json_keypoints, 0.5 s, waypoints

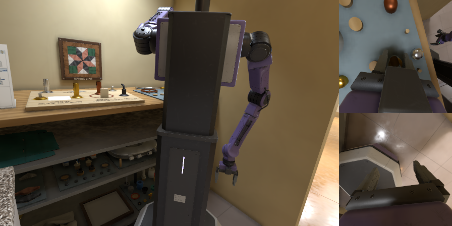R 200 -242 421, 0 0 -100, 0 -100 0, 94. L 554 95 896, 15 -42 -90, -94 -34 0, 42. Base. Camera -774 -31 1082, 95 16 -27, 18 -98 7
{"right": {"points": [199.6, -241.7, 541.5, 199.6, -184.8, 421.4, 199.6, -298.8, 421.5]}, "left": {"points": [536.0, 144.6, 1003.6, 524.7, 84.0, 896.1, 583.3, 105.1, 896.0]}, "base": [0.0, 0.0, 0.000]}

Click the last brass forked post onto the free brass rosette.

{"right": {"points": [199.5, -241.7, 541.4, 199.5, -184.7, 421.5, 199.5, -298.7, 421.4]}, "left": {"points": [535.4, 144.0, 1003.2, 543.9, 90.7, 895.5, 563.0, 97.6, 895.5]}}
